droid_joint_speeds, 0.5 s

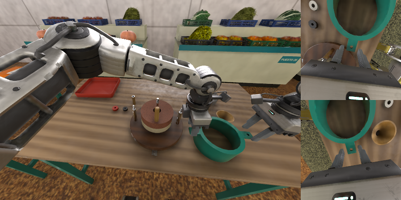R joints 97 86 -99 116 -83 84 -59, 351 -362 98, 0 14 -99, 100 -3 0, 42. L joints 104 -8 -106 84 -73 67 -3, 359 -147 98, 0 -13 -99, -100 3 0, 42. Torso joints 377. Base. Head 3 41. Camera 124 5 438, 75 5 -66, 6 -100 0

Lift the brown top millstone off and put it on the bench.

[0.08, -0.01, 0.11, -0.01, 0.09, 0.17, 0.02, 0.62, 0.32, 0.43, 0.13, 0.30, 0.24, 0.32, -0.14, 0.70, 0.000, 0.000, 0.000, 0.000, 0.00, 0.00]
